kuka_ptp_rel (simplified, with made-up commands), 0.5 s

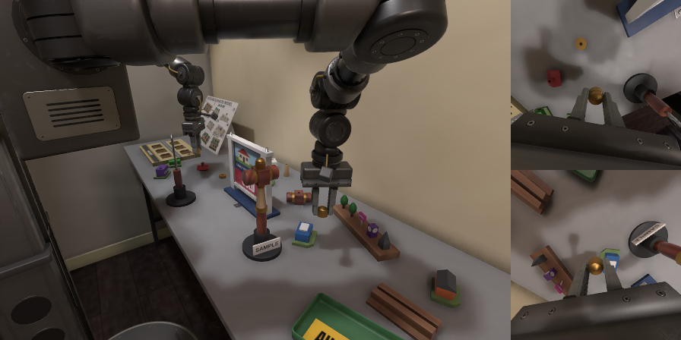R joints 93 41 -122 103 -60 -4 -81, 489 -321 135, 0 0 -100, -78 63 0, 26. L joints 93 41 -118 115 -65 -10 112, 445 291 149, 1 0 -100, -75 -66 -1, 26. Torso joints 812. Camera 15 -683 489, 55 74 -39, 80 -61 -3

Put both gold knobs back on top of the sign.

R: PTP_REL {A1 11.54, A2 -7.53, A3 1.15, A4 2.14, A5 -4.52, A6 10.38, A7 -36.66}
R: GRIP(0.0)
L: PTP_REL {A1 8.72, A2 -11.38, A3 4.33, A4 -3.11, A5 -4.20, A6 11.50, A7 33.75}
L: GRIP(0.0)
SET_torso({t1 2.7})
